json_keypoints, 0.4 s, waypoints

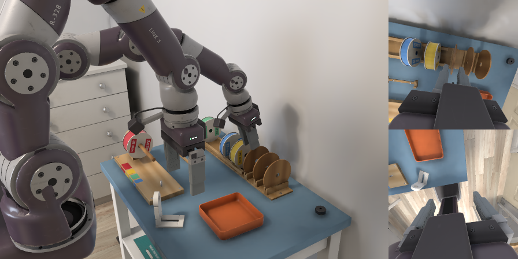R 329 -142 243, 0 0 -100, 0 -100 0, 94. L 658 75 128, 29 1 -96, 1 -100 0, 24. Base. Camera 30 -762 681, 42 80 -44, 87 -49 -5
{"right": {"points": [329.0, -142.3, 363.4, 328.8, -85.4, 243.4, 328.8, -199.4, 243.4]}, "left": {"points": [622.8, 73.8, 243.0, 658.3, 52.3, 128.2, 657.9, 96.7, 128.3]}, "base": [0.0, 0.0, 0.000]}

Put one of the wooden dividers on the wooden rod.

{"right": {"points": [329.6, -142.1, 363.2, 329.4, -85.3, 243.1, 329.4, -199.3, 243.3]}, "left": {"points": [633.9, 73.7, 207.5, 669.7, 52.0, 92.8, 669.4, 96.5, 92.9]}}
